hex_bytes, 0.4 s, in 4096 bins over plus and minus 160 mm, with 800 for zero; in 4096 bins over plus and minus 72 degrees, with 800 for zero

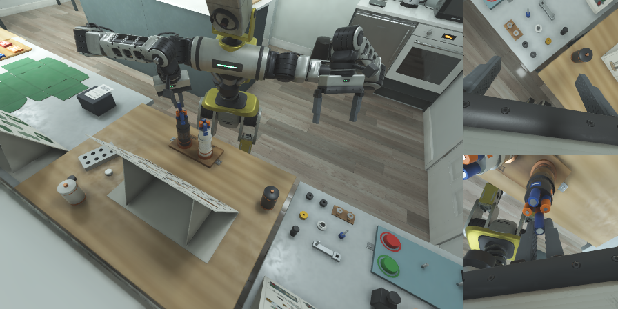R -157 498 666, 7 98 20, -95 12 -28, 13. L 336 400 509, 7 88 -47, -99 0 -16, 110. Base. Camera 704, 5 75 66, 100 -7 0

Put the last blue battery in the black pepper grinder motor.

80F8278567F17FF803EE4800800800800800800000800800800
